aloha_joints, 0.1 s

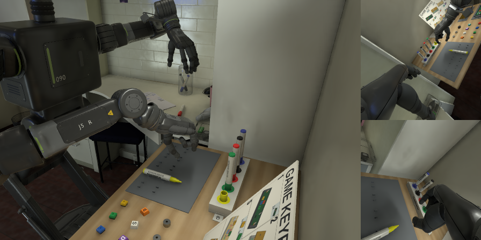R joints 68 35 -71 105 52 -53 22, 514 -16 118, 19 13 -97, 65 73 23, 22, tips 15 21 124, 15 73 126, 7 44 74, -10 40 66, -21 39 60. L joints 110 87 -81 136 93 -74 28, 336 274 266, 0 -1 -100, -91 42 -1, 96, tips 15 12 123, 21 -106 124, 4 -106 125, -13 -107 122, -28 -104 102. Torso joints 294. Base. Camera 778 -550 513, -42 79 -45, 88 47 1
[1.919, 1.510, -1.419, 2.377, 1.629, -1.287, 0.486, 1.00, 0.015, 0.012, 0.123, 0.021, -0.106, 0.124, 0.004, -0.106, 0.125, -0.013, -0.107, 0.122, -0.028, -0.104, 0.102, 1.186, 0.607, -1.236, 1.839, 0.912, -0.920, 0.379, 0.23, 0.015, 0.021, 0.124, 0.015, 0.073, 0.126, 0.007, 0.044, 0.074, -0.010, 0.040, 0.066, -0.021, 0.039, 0.060, 0.294, 0.000, 0.000, 0.000]

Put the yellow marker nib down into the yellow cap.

[1.919, 1.510, -1.419, 2.377, 1.629, -1.288, 0.487, 1.00, 0.015, 0.012, 0.123, 0.021, -0.106, 0.124, 0.004, -0.106, 0.125, -0.013, -0.107, 0.122, -0.028, -0.104, 0.102, 1.133, 0.687, -1.322, 1.988, 0.799, -0.832, 0.183, 0.23, 0.015, 0.022, 0.124, 0.015, 0.073, 0.126, 0.007, 0.044, 0.074, -0.010, 0.040, 0.065, -0.021, 0.039, 0.059, 0.294, 0.000, 0.000, 0.000]
